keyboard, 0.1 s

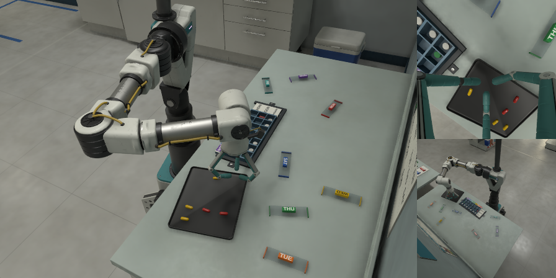R 29 858 738, 0 100 0, -20 0 -98, 27, tips 0 -20 167, 18 10 168, -17 10 168. Base. Camera 1744, -5 68 74, 100 7 0

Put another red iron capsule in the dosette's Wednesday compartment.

> a7 f1 s20 q1 x1
